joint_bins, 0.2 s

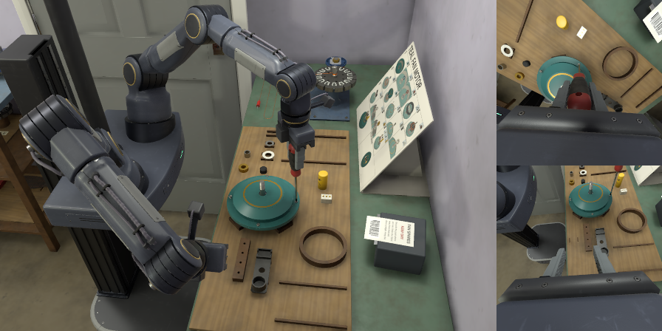R joints 50 26 9 78 15 93 -132, 389 -419 212, 1 71 -71, 100 -2 0, 50. L joints -36 63 0 47 -16 83 69, 544 -111 201, 0 0 -100, 49 -87 0, 33. Torso joints 529. Base. Camera 605 -986 958, -15 74 -66, 99 15 -6

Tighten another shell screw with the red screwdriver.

128 128 128 128 128 128 128 117 133 128 142 129 115 129 45 0 128 128 128 128
